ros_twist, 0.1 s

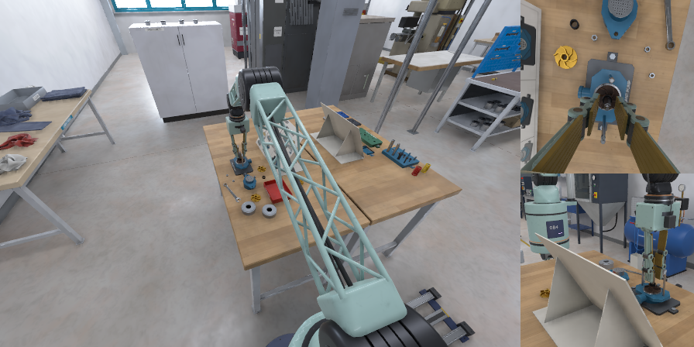R 1081 -48 106, 0 0 -100, 0 100 0, 32. Camera 59 182 858, 70 -25 -66, -34 -94 0

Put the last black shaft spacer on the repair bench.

twist: {linear: {x: -0.005, y: 0.002, z: -0.063}, angular: {x: 0.00, y: 0.00, z: 0.00}}
gripper: {position: 0.032}
